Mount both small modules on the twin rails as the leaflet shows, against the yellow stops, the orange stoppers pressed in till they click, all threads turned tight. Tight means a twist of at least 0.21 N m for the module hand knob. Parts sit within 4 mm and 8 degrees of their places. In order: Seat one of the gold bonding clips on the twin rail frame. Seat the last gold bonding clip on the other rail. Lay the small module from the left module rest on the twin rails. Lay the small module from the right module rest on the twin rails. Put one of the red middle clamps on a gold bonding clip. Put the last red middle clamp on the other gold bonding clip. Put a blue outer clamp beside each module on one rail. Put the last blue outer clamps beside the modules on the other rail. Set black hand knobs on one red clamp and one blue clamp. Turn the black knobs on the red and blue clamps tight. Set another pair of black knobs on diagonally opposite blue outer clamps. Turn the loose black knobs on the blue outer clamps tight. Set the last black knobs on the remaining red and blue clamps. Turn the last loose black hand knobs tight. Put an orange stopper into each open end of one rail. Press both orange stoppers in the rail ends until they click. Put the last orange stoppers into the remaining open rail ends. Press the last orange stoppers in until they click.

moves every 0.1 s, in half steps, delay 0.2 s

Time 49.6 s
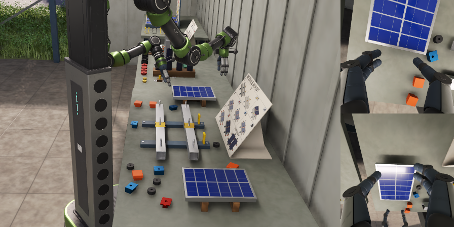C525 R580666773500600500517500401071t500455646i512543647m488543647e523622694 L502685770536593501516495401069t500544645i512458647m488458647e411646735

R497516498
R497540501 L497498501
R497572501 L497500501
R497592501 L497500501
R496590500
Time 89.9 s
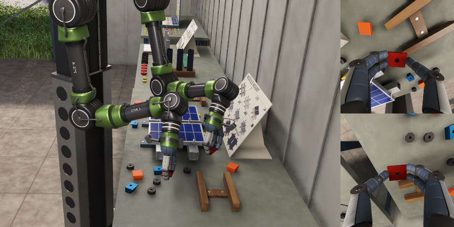C525 R502679520500600500521500598035t500474645i512526647m488526646e426646562 L544678563500600500442500418035t500525644i512474646m488474646e496643638

hold
R499498502
R499490502e504492498 L499490502e501492498
R499476502e504478498 L500476500e501478498
R500458500e504462498 L500458500e501462498
R499444502e505452499 L497444501t500487497m500514496e501450498
R497436501e505446499 L497436501e501446498
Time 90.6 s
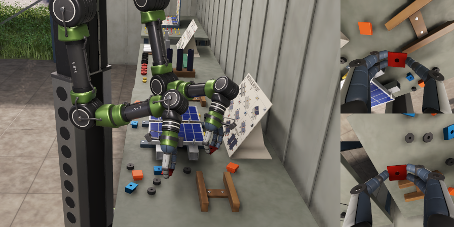C525 R502676520500600500521500598035t500474645i512526647m488526646e426643562 L544676563500600500442500418035t500525644i512474646m488474646e496640638

R497436501e505446499 L497436501e501446498
R499442502e504446498 L499442502e501446498
R499448502e503446499 L499446502e500446500
R499448502e503446499 L499448502e500446500
R497448501e503446499 L499448502e500446500
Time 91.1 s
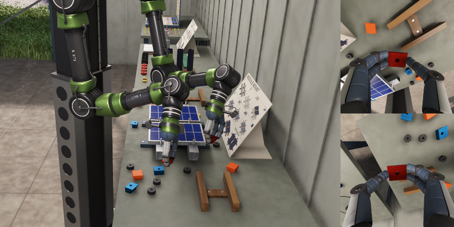C525 R502664520500600500521500598035t500474645i512526647m488526646e426632561 L544664563500600500442500418035t500527645i512475646m488475646e497629638

R497446501e503446499 L499446502e500446500
R497448501e503446499 L499448502e500446500
R499456502e500446500 L497456501e499446502
R499472502e500462500 L497472501e499462502
hold
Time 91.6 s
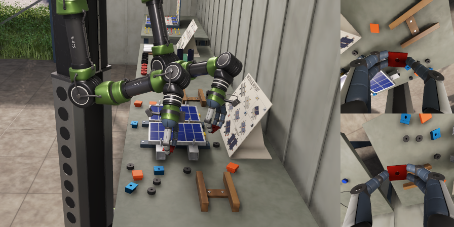C525 R502653520500600500521500598035t500474645i512526647m488526646e426621562 L544653563500600500442500418035t500527645i512475646m488475646e496617638

hold
hold
hold
B497503502
B491509506
B482517512
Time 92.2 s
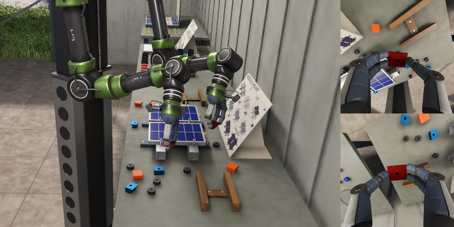C525 R502651520500600500521500598035t500474645i512526647m488526646e426618562 L544651563500600500442500418035t500527645i512475646m488475646e496615638

B473526518
B465533524
B459538528
B454542531
B451545532
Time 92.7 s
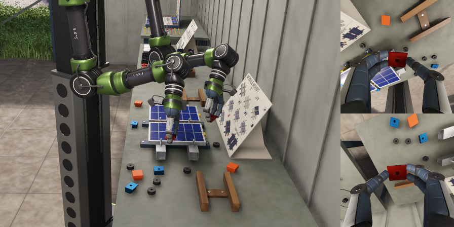C525 R504651537500600500516500599035t500474645i512526647m488526646e425618576 L543651582500600501446501416035t500527645i512475646m488475646e491615656

B450546533
B452544533
B454542532
B458539529
B463534525
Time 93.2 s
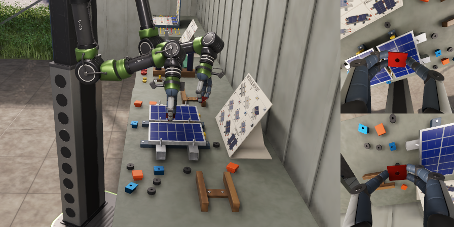C525 R503650585500600500503500600035t500474645i512526647m488526646e420618614 L537650634500600500458500409035t500527645i512475646m488475646e475615703

B470528520
B478521515
B487513509
hold
hold
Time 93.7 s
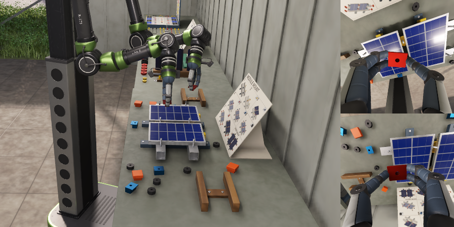C525 R500650611500600499496501600035t500474645i512526647m488526646e416618631 L530650663500600500465500407035t500527645i512475646m488475646e465615723

hold
hold
hold
hold
hold
